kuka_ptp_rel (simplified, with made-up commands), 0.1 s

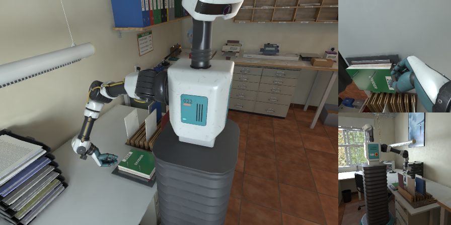R joints -53 68 77 107 -67 13, -48 -489 79, -59 75 -28, 23 -17 -96, 16, tips 15 32 124, 21 62 126, 4 64 125, -13 62 122, -27 63 109. Torso joints 439. Base. Camera 586 110 864, -80 -31 -51, -34 94 -4

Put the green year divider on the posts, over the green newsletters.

PTP_REL {A1 0.74, A2 0.88, A3 2.03, A4 -0.54, A5 -0.07, A6 -1.85}
GRIP(14.3)
